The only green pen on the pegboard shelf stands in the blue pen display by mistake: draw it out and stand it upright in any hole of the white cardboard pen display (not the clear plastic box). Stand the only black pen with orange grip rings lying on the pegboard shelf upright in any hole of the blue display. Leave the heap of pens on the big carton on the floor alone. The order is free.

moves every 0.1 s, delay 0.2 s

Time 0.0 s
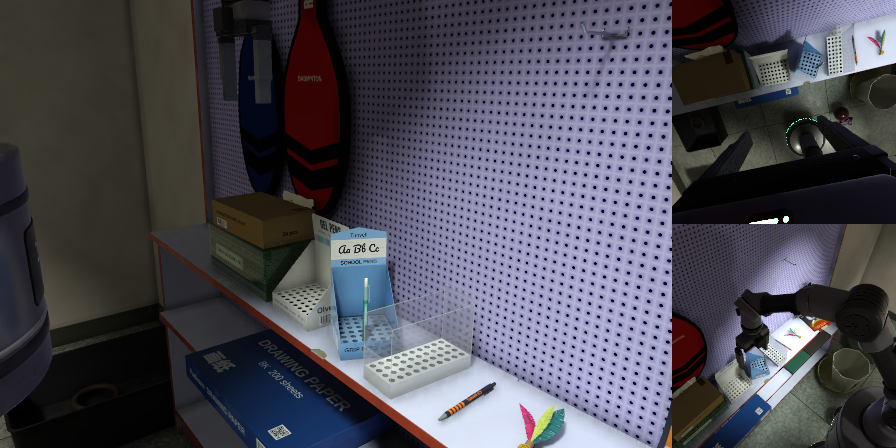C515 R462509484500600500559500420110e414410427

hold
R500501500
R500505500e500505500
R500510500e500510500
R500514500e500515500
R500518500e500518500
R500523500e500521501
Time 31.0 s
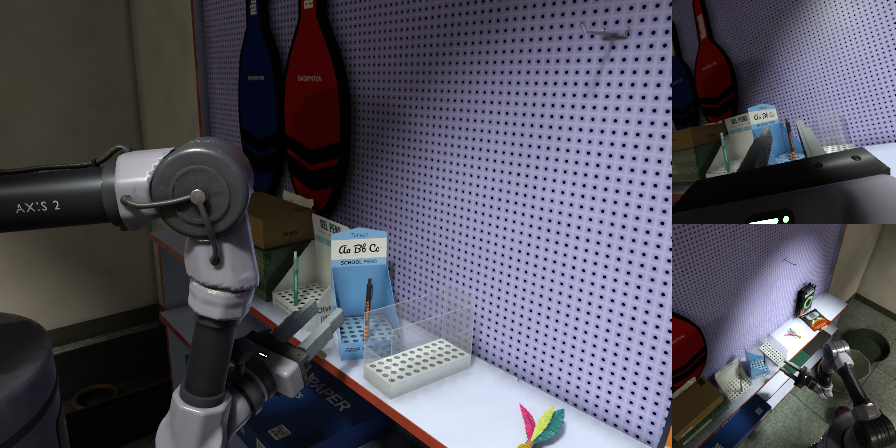C515 R497587443559472575579500438042e465527393

hold
hold
hold
hold
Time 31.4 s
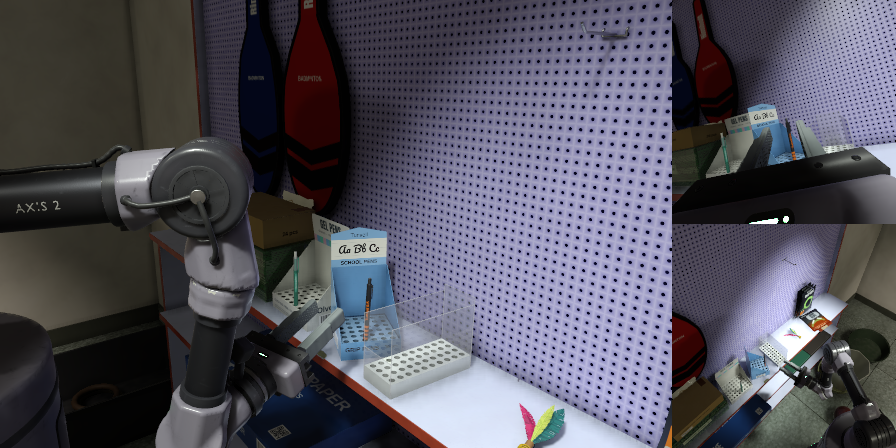C515 R497587443559472575579500438042e465527393

hold
hold
hold
hold
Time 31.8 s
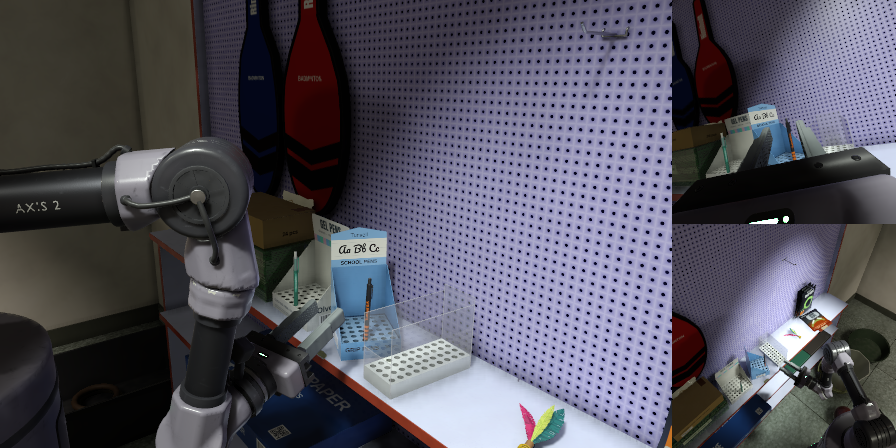C515 R497587443559472575579500438042e465527393

done
